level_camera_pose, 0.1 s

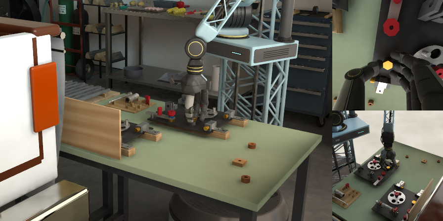R 119 617 1782, 0 100 0, 38 0 93, 22, tips 0 -23 176, 30 16 177, 0 22 178, -30 17 176. Base. Camera 674, 1 32 95, 100 -2 0
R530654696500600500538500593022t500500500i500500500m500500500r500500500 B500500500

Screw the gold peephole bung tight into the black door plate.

R530655696500600500538500593024i500502500m500501500r500502500
